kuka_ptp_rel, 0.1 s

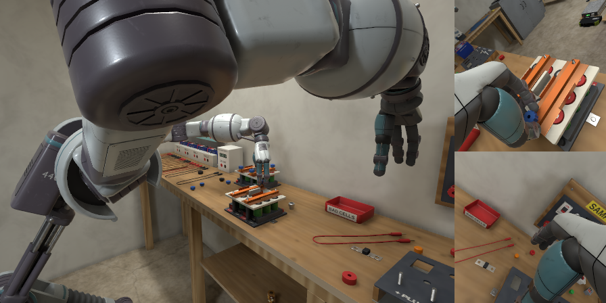R joints 58 118 -21 103 115 -54 2, 583 -636 312, 0 0 -100, 100 0 0, 119, tips 21 -14 152, 30 130 154, 6 130 155. L joints 124 22 -88 84 124 -74 -64, 702 -107 113, 0 -1 -100, 54 84 -1, 16, tips 23 -39 153, 34 -76 154, 9 -74 154. Torso joints 347. Base. Camera -55 -834 464, 60 77 -20, 78 -62 -3

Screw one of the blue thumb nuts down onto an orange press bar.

R: PTP_REL {A1 -0.06, A2 -0.03, A3 0.04, A4 -0.03, A5 -0.01, A6 -0.01, A7 0.00}
L: PTP_REL {A1 -0.28, A2 0.06, A3 0.37, A4 -0.14, A5 0.39, A6 0.06, A7 -0.13}
L: GRIP(1.6)
L: SET_thumb({thumb_x -0.1, thumb_y 5.1, thumb_z 1.6})
L: SET_index({index_x 0.3, index_y -2.1, index_z 0.7})
L: SET_middle({middle_x -0.4, middle_y -3.1, middle_z 0.7})
